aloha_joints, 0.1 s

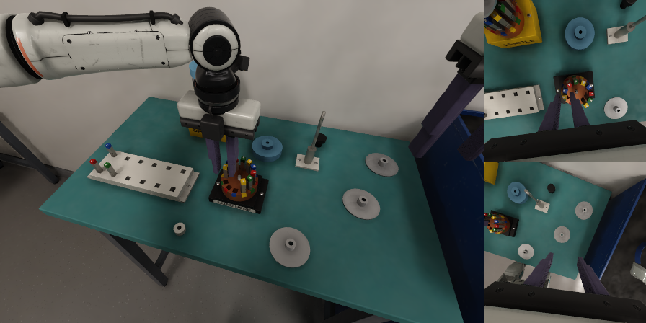R joints 113 57 -87 108 109 -107 54, 404 -269 228, 0 0 -100, 0 -100 0, 60. L joints 98 24 -95 96 97 -87 -120, 455 69 88, 0 0 -100, -20 -98 0, 23. Torso joints 346. Base. Head 5 49. Camera 148 6 462, 66 5 -75, 8 -100 0
[1.709, 0.412, -1.661, 1.667, 1.690, -1.523, -2.092, 0.18, 1.974, 0.986, -1.526, 1.878, 1.910, -1.865, 0.946, 0.47, 0.346, 0.000, 0.000, 0.000, 0.081, 0.849]

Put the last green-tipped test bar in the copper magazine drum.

[1.709, 0.412, -1.661, 1.667, 1.690, -1.523, -2.093, 0.16, 1.974, 0.986, -1.526, 1.878, 1.910, -1.865, 0.946, 0.47, 0.346, 0.000, 0.000, 0.000, 0.081, 0.849]
